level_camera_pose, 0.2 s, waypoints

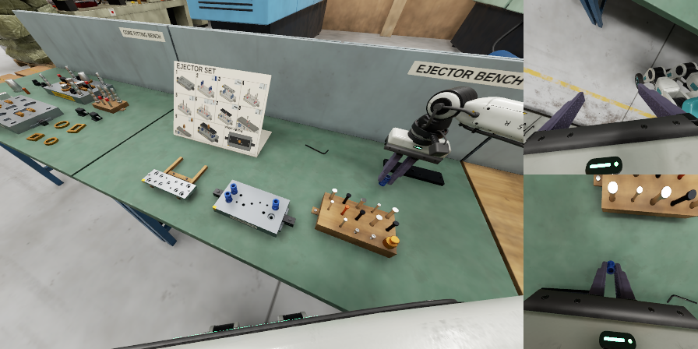R 412 443 371, 0 100 1, -88 -1 47, 18. L -546 270 17, 0 100 0, 99 0 12, 128. Base. Head -7 49. Camera 495, 0 75 66, 100 0 0
R603611343500600501412499547018 L364567254500600500599500512128 B500500500 E500500

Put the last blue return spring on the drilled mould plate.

R590593338500600501412500547000 L363568254 E503499
